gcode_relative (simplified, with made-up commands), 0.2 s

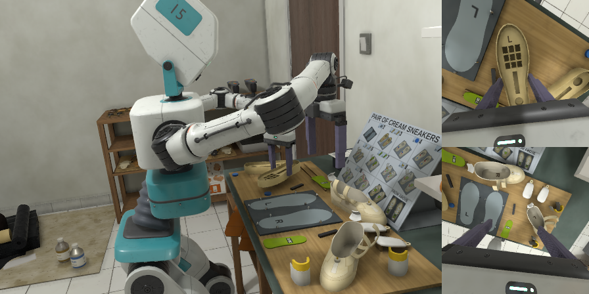R 468 -191 273, 0 0 -100, 20 -98 0, 128. L 455 256 71, 0 0 -100, -60 80 0, 70. Base. Camera 83 -1161 635, 9 95 -29, 99 -12 -10

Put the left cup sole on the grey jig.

T2 G91 G1 X-6.0 Y-17.5 Z3.3 A-0.1 B0.1 C14.4 S54.8
